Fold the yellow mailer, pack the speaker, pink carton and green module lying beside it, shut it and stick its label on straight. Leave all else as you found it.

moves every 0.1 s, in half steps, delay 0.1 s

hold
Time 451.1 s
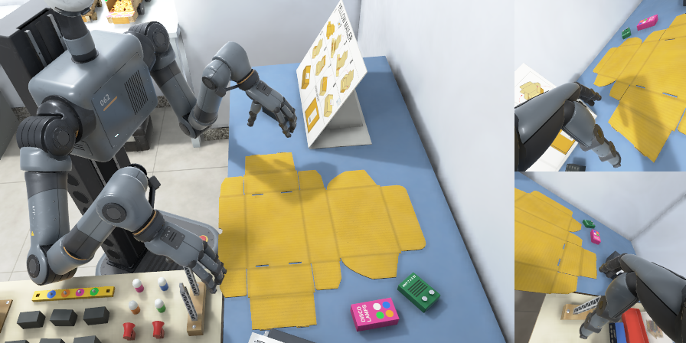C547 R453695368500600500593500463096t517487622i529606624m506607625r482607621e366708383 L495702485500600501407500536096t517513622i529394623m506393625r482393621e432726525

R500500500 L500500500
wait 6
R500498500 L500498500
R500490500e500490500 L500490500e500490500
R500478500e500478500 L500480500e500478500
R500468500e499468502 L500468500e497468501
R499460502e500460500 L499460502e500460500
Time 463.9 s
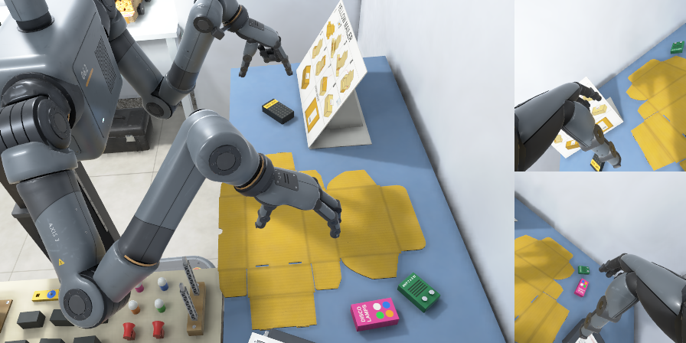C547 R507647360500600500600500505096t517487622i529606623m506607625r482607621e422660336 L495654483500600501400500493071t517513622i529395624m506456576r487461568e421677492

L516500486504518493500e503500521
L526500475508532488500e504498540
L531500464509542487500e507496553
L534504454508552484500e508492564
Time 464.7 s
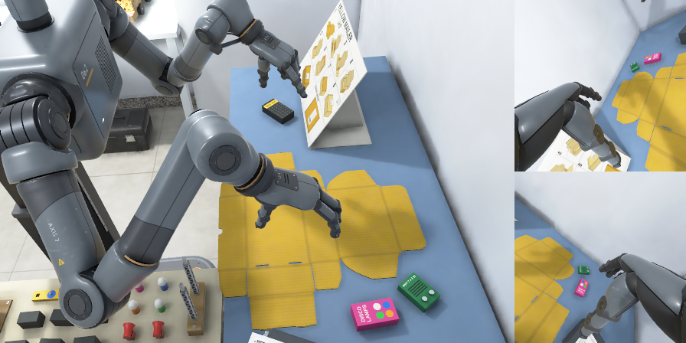C547 R507647360500600500600500505096t517487622i529606623m506607625r482607621e422660336 L506657467519598505417513555071t517513622i529395623m506456575r487460567e424674513

L484538447490560497500e498462589
L476540459488554501500e494458582
L472538470485544504500e492456574
L471532481483534507500e492456565
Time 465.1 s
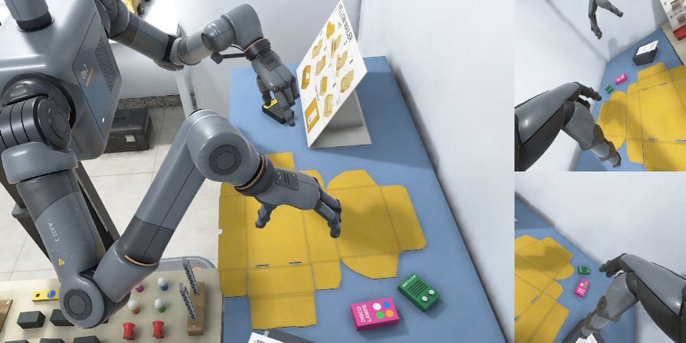C547 R507647360500600500600500505096t517487622i529606623m506607625r482607621e422660336 L502666455518598489450519585071t517513622i529395623m506456575r487460567e424663535

L474524489485524508500e494460553
L480518495486516506500e493464541
L487514500488510505500e494474530
L492508503494506504500e496484516
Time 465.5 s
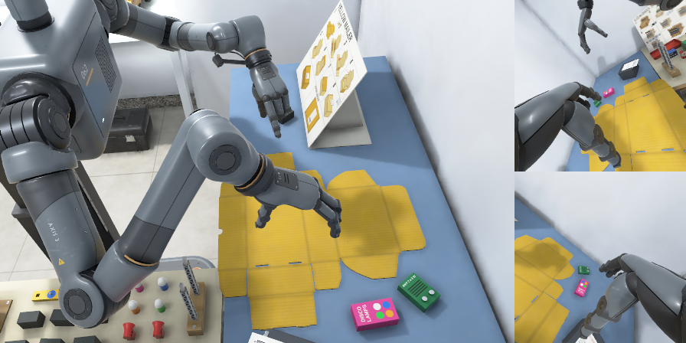C547 R507647360500600500600500506096t517487622i529606623m506607625r482607621e422660336 L497671453511597477461525589071t517513622i529395623m506456575r487460567e422655545

Le499494506
hold
hold
hold
hold
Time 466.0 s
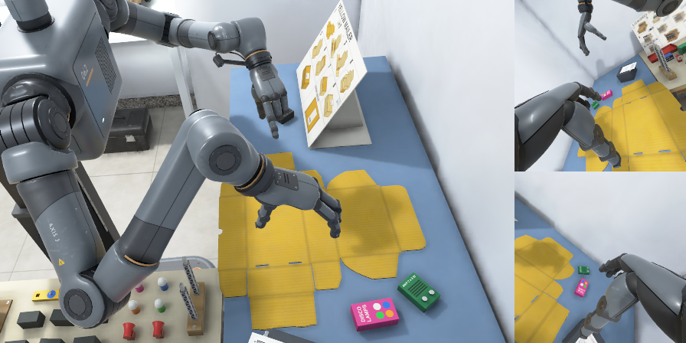C547 R507647360500600500600500505096t517487622i529606623m506607625r482607621e422660336 L497671453511597476462526589071t517513622i529395623m506456575r487460567e422655546

Rm500488501r501494501
Rm500457489r503467498
Ri500499500m500442465r505439475
Rm500457456r504446454
Rm500481467r502472452
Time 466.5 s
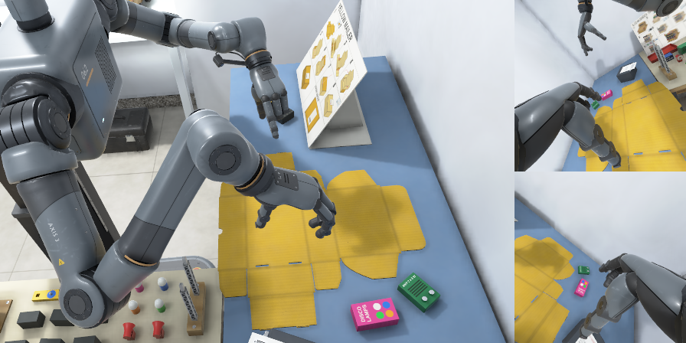C547 R507647360500600500600500505075t517487622i529605624m506553602r486555608e422660336 L497671453511597476462526589071t517513622i529395623m506456575r487460567e422655546

Rr500493474
Rm500498493
Rr500500495
R499500502500498500500m500500497
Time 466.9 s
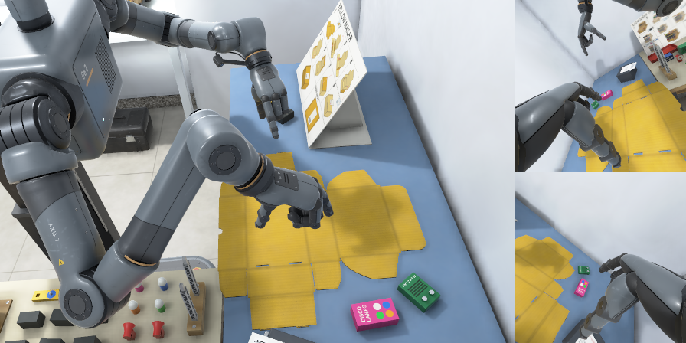C547 R507647360500600500600500505071t517487622i529605624m506544577r487540571e422660336 L497671453511597476462526589071t517513622i529395623m506456575r487460567e422655546

R503502508497492501500
R506506519496480500500e499488488
R508512533495464502500e497478479
R507520544494450504500e498470472
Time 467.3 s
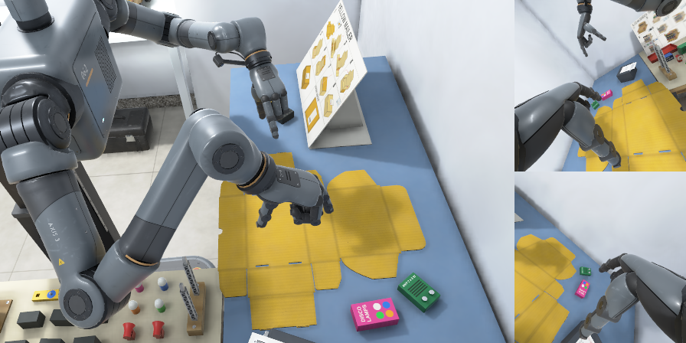C547 R508648363500600498599501517071t517487622i529605624m506544575r487541567e422658334 L497671453511597476462526589071t517513622i529395623m506456575r487460567e422654546

R506528555494440504500e499462466
R501534561496432503500e497452461
R491540563501426503500e496444460
R484544559505428503500e493438461
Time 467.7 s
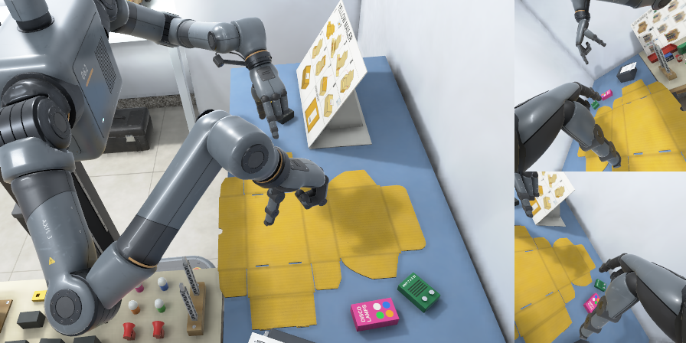C547 R509654375499600492580505560071t517487622i529605624m506544575r487541567e422647326 L497671453511597476462526589071t517513622i529395623m506456575r487460567e422655546

R476546553513432502500e490432462
R472546542519440503500e489428463
R471542530522452500500e488428470
R475534519523464498500e487426473
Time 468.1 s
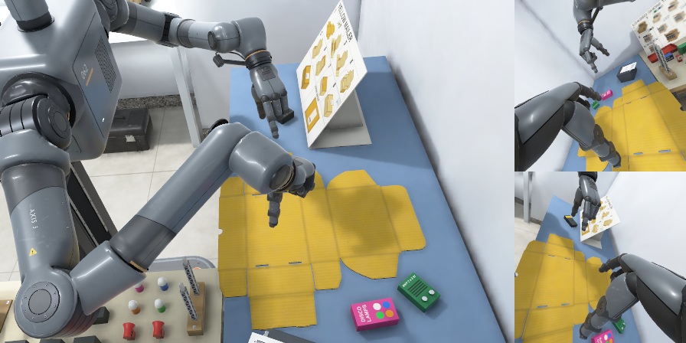C547 R503664386500600501542499591071t517487622i529605624m506544575r487541567e420631318 L497671453511597476462526589071t517513622i529395623m506456575r487460567e422654546

R480528508524476496500e487426478
R488520496523486494500e484434483
R496514489520496492500e486438488 L500498500
R501512485515502492500e488446492
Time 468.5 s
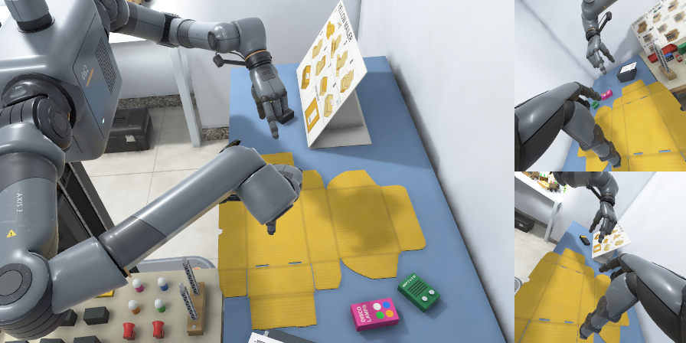C547 R500670388502598518526482595071t517487622i529605624m506544575r487541567e417616314 L497671453511597476462526589071t517513622i529395623m506456575r487460567e422655546

R504508484510504494500e491462496
R505502485506504496500e495474497
R503502490504502497500e499482497
Re499498497
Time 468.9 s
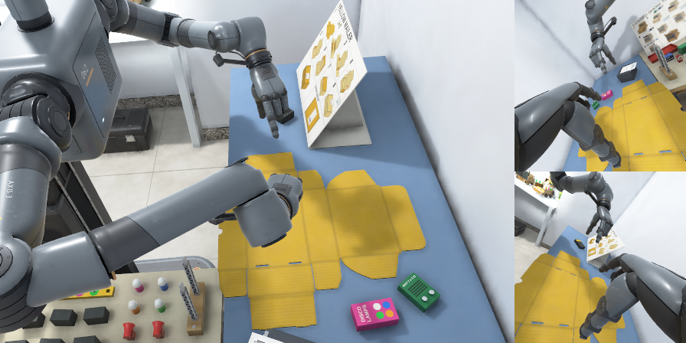C547 R501671385507597524528475593071t517487622i529605624m506544575r487541567e416611314 L497671453511597476462526589071t517513622i529395623m506456575r487460567e422654546

hold
hold
hold
R525528495500506500500t500503501i499492502 L501536507507504504500t500497501i499505502
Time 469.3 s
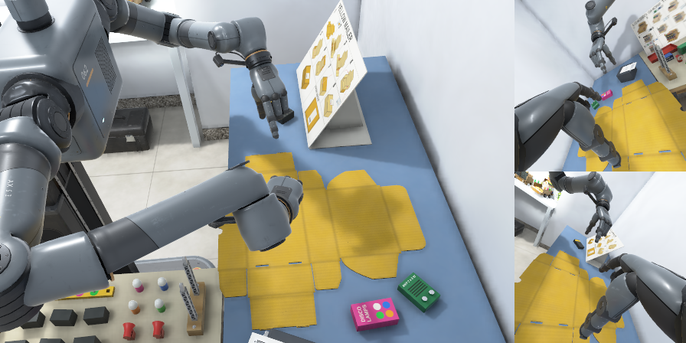C547 R501671385507597525528474593071t517487622i529605624m506544575r487541567e416610314 L497671453511597476462526589071t517513622i529395623m506456575r487460567e422655546

R551558492501510498500t500508502i499487502 L501574512515510505500t500495501
R563570491503512499500t500512501i499485498 L503586513517512506500t500495501
R564570489500512500500t500510501i499489495 L505586512517512506500t500495501i500507501
R561568490500514500500t500510497i500493493e538552523 L503586513516512504500t500499501i500501500
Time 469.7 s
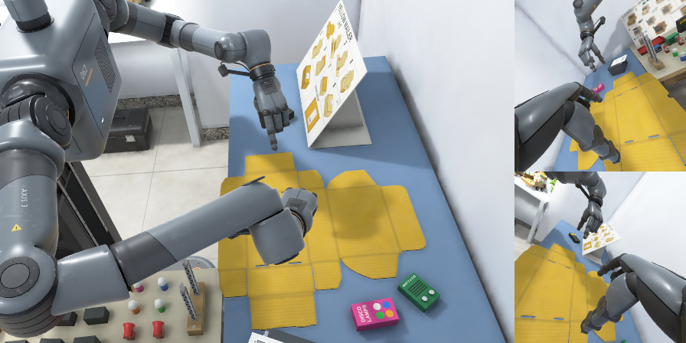C547 R512683383509596525534473590053t517497624i527589624m506544575r487541567e423625317 L497686456505599486467515593063t517508623i528400625m506456575r487460567e424655544

R558568491501514498500t500510491i500496493e538546526 L500584513516512504500
R555568492499512497500t500510496i500495498m500500499e534552530 L500584509513514504500t500501500
R551570492499510497500t500514502i499486496m500500497r500500498e533548532 L502584501512514504500
R544574493499510497500t500499500i500500499m500499500r500499500 L501584494508516502500
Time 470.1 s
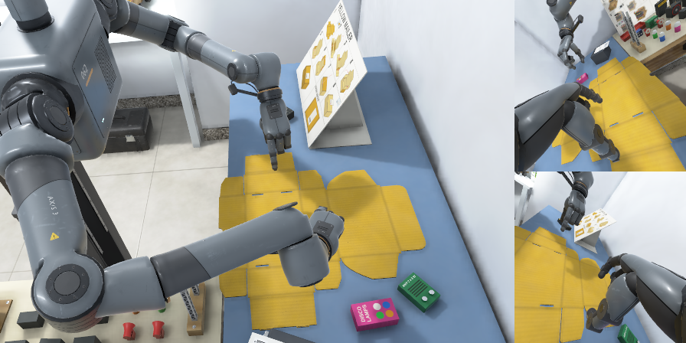C547 R523696381511596525541473587038t517509618i527583617m506544575r487541567e429633322 L497703459501600496476505597062t517507624i528401625m506456575r487460567e426656542

R534572495501508498500t500500497i500502500m500500501 L500578487504516500500
R518572496t501507496i500496500m500500499r500500499 L500546491
R506568496498502499500t500498496i500503500m500501501r500501500 L499514497
R500542500t500502501i500496499m500500499r500501499
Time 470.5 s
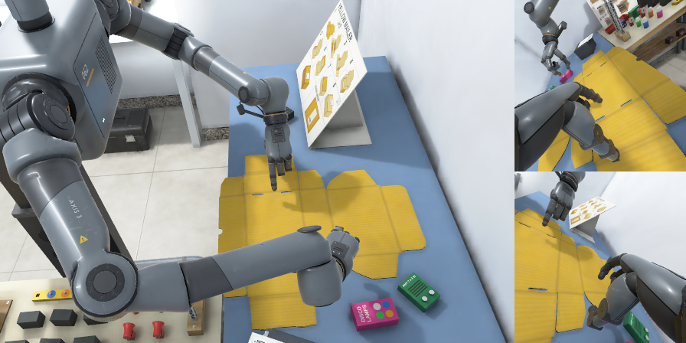C547 R531715380512596525546472585027t518516617i526576616m506544574r487540566e435645331 L498719457500600500485500599063t517508623i528401625m506456575r487460567e428659536

Rt500508500i499492497m500500497r500500497
Rt500496499i501505500m500500501r500500501
Rt500493497i501509501
R501504498
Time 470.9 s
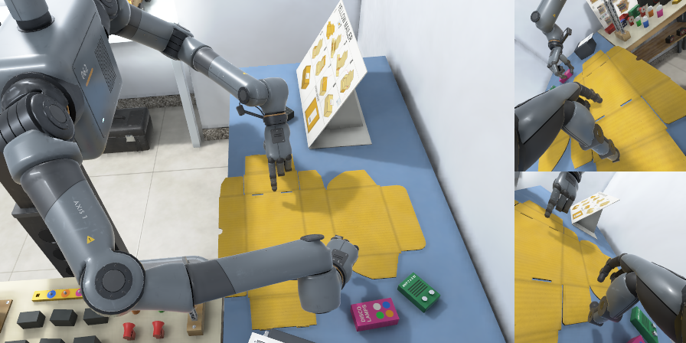C547 R531718380513596524546473585024t517518617i526574615m506544572r487540564e435646332 L497719457500600500485500599063t517508623i528401625m506456575r487460567e428659536

R501522494r500500501
R498538490
R498542490
R501538494
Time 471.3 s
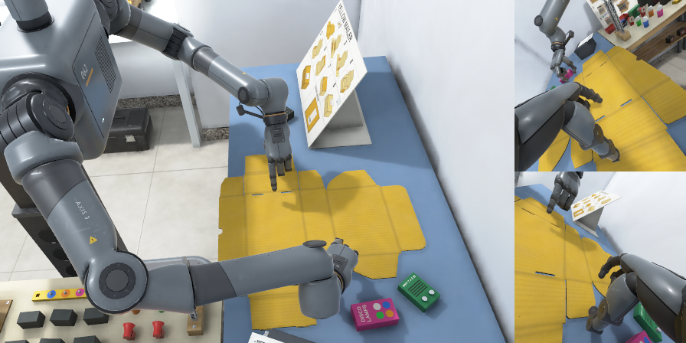C547 R530724378513596524546473585038t517510615i527583616m506544575r487540567e436649335 L498719457500600500485500599063t517508623i528401625m506456575r487460567e428659536

R499522497
R498510499
hold
R499508502
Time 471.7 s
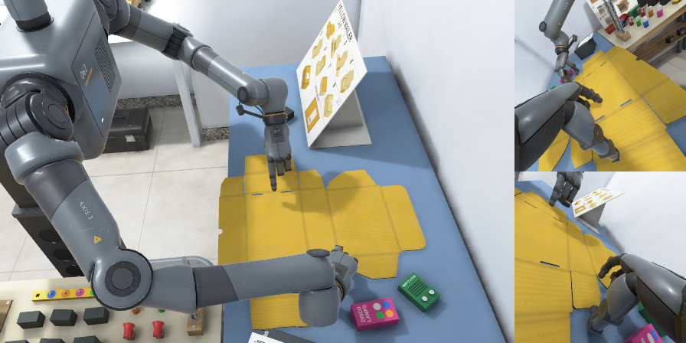C547 R531727378513596524546473585036t517511614i527583616m506544575r487540567e437650336 L497718457500600500485500599063t517508623i528401625m506456575r487460567e428659536

R498508504t499498501 L502500501
R497504514t499498501
R495500527t499498501
R491502540e496498496
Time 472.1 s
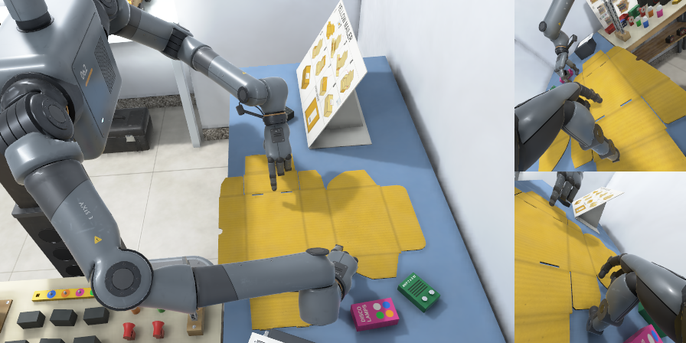C547 R530727379513596524546473585038t516509614i527583616m506544575r487540567e437650336 L497718457500600500485500599063t517508623i528401625m506456575r487460567e428659536

R486502549t501499501e494498495
R482502554e493500496 L500500500
R482502554503500499500e495502497
R483504552
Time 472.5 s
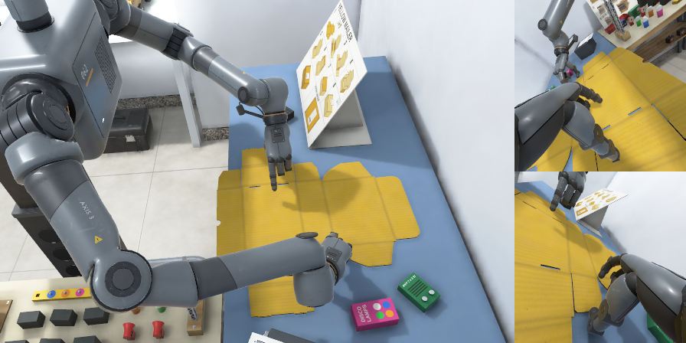C547 R528726389513596523546473585038t516509615i527583616m506544575r487540567e436649335 L497718458500600500485500599063t517508623i528401625m506456575r487460567e428659536

R483504552t502500500 L501504498
R482504554 L501524498
R484504550 L500546500
R488502532 L500544500
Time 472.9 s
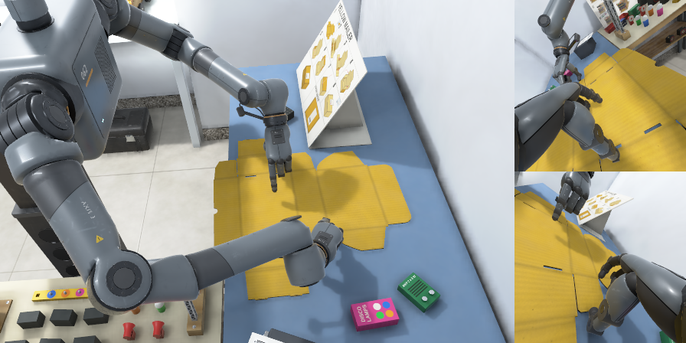C547 R525726400513596524546473585038t517509614i527583616m506544575r487540567e436650335 L497722457500600500485500599063t517508623i528401625m506456575r487460567e428661535

Rt502500501 L500532500
L500526500
L500524500
R499504502 L499526502
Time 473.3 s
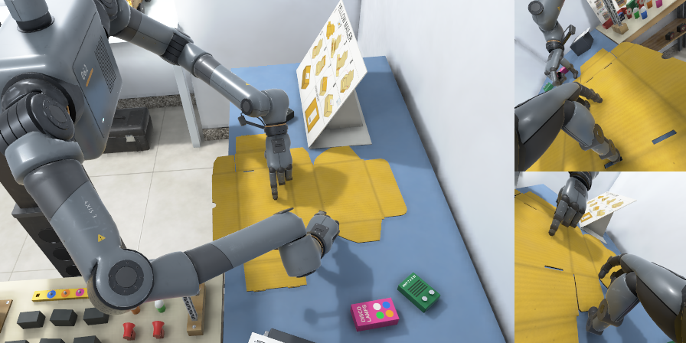C547 R523726403513596524546473585038t517509615i527583616m506544575r487540567e436650335 L498728457500600499485501599064t517509623i528401625m506456575r487460567e428662533

Rt502501500 Li500499499
Lt499498501i500498499
Lt499497501
R503504504t501501499 L498526504504500502500
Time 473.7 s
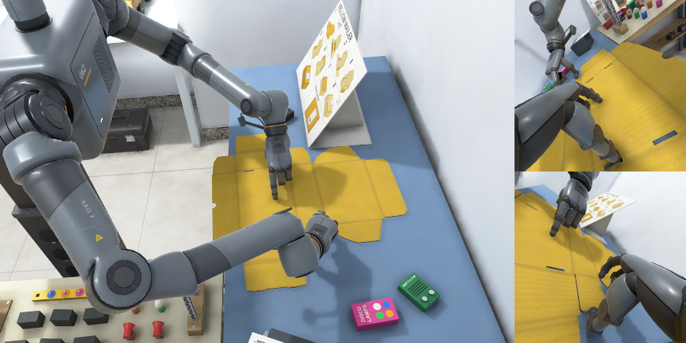C547 R523726403513596524546472585038t518509615i527583616m506544575r487540567e436650335 L498728457501600499485501599065t517510623i528401625m506456575r487460567e428662533

R505506516500496500500 Lt499496501
R509506527500494500500 L498526504
R510506525502496501500 Lt499496501i500497500
R509506522t501505500 L498526504t499495501
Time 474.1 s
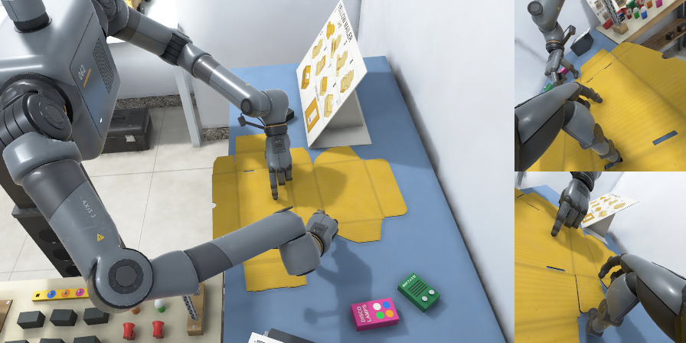C547 R523726404513596523544474586041t517506615i527583616m506544575r487540567e437650337 L498728457501600499485501599066t517510623i528400625m506456575r487460567e428662533

L499524506
Rt502506499 Lt500491502i499508501m500500499
Rt502506499 Lt500484503i499517502m500500497r500500497
Rt503507499 Lt500483504
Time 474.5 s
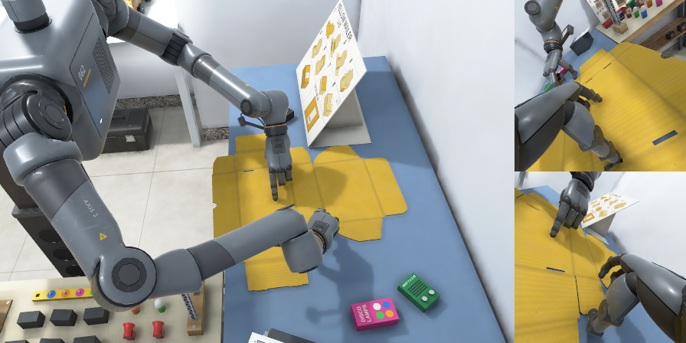C547 R524726405512597523543474586040t516507615i527583616m506544575r487540567e438650337 L498728457501600499485501599066t517510623i529399625m506456575r487460566e428662533

R504502515t503506499 Lt500489503i499510502m500500497r500500497
R504490511 Lt501493502i500506502m500500497r500500497
R504476511t504506498 Lt501494501i500505501m500500497r500500497
R503460517 Lt500493502i499507501m500500497r500500497
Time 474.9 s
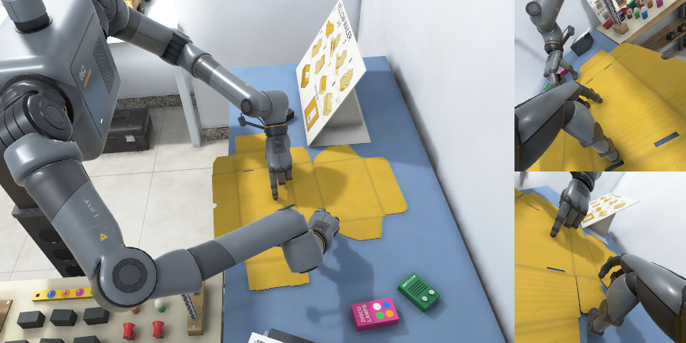C547 R524725405512596524543473586039t516508615i527583616m506544575r487540567e438649336 L498728457500600499485501599063t517508623i528401626m506456570r487460562e428662533

R502452528t504506498e505474485 L497526505t500488503i499512502m500500497r500500497
R500452540e510474489 Lt500489503i499510502m500500497
R500464536e507484495 L497526505t500491502i499508501m500500497r500499498
R502488510e500494496 Lt500489502i499511501m500500497
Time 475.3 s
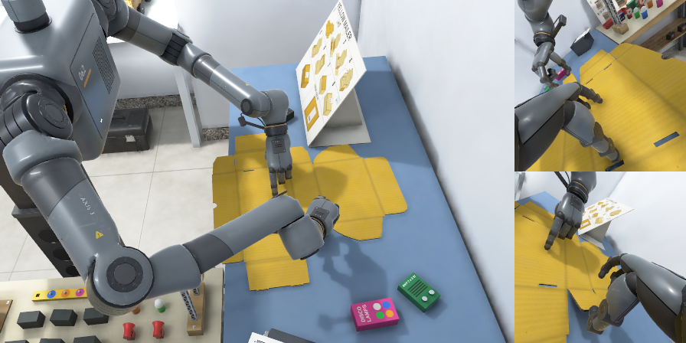C547 R524714410513596524543473586035t518512613i527583616m506544575r487540567e439644333 L498728457501600499485501599062t516507624i528402626m506456567r487460559e428662533

R506510479 Lt500487503i499512502m500499498r500499499
R508524457t501501501 Lt500489502i499510502m500499498r500499499
R508538462t500499501 Lt501493502i500507502r500499499
R510558485500498500500t498497501 Lt501492502i500508502r500499499
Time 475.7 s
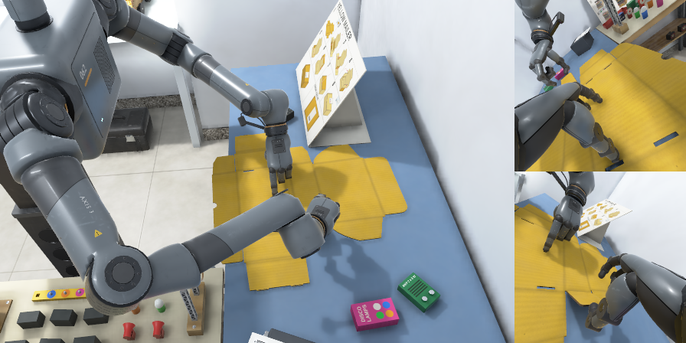C547 R524717404513596525543472586033t520514613i527583616m506544575r487540567e437646333 L498728457500600499485501599062t516507623i528401625m506455564r487458557e428662533

R508558511t498496501 Lt500490503i499511502
R505534530 Lt500487503i499513502
R502506537t499498500 Lt501485503i499515502
R503482535
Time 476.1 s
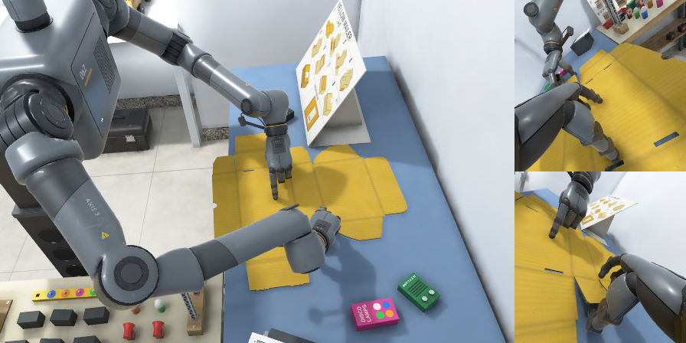C547 R525726407512596525542472586037t518510614i527583616m506544575r487540567e439651338 L498728457500600499485501599062t516507624i528402626m506455563r486457557e428662533

R502470532e513480493
R502462537
R500466545
R500474558499500502500
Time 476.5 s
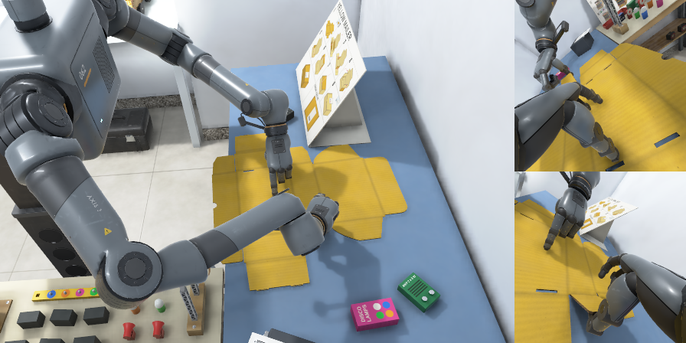C547 R524719415512596524542473586038t517509614i527583616m506544575r487540567e441647337 L498727457501600499485501599061t516507624i528403626m506455563r486457557e428662533

R500488563496502503500t500501500
R500504563497508501500
R499518555500510500500
R499526542
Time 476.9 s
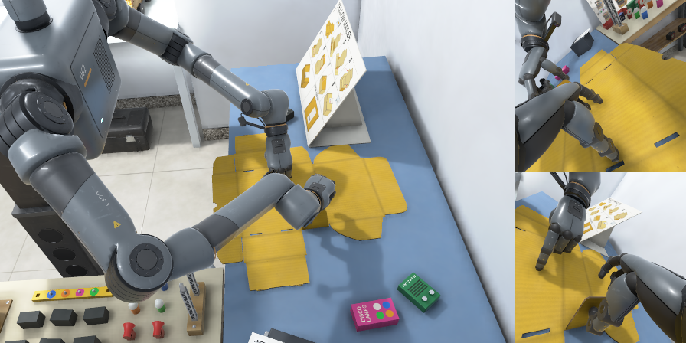C547 R523717428512597522546474585038t517509614i527583616m506544575r487540567e444650342 L498727457500600499485501599061t516507624i528403626m506455563r486457557e428662533

R501530530t501501500
R503532521
R502526514
hold
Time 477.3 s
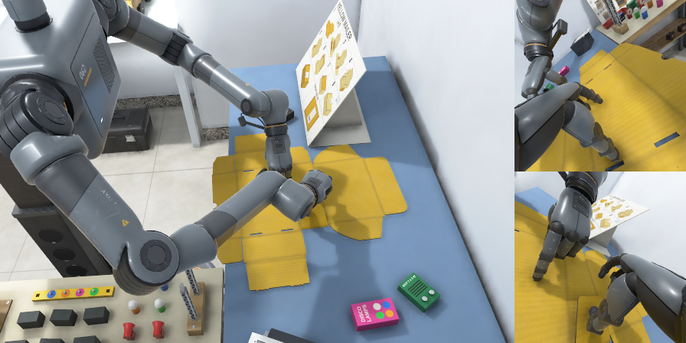C547 R523723434512597523547474585037t517510614i527583616m506544575r487540567e445654347 L498727457501600499485501599061t516506624i528403626m506455563r486457557e428662533

hold
hold
hold
R504504500
R507506499t500499501
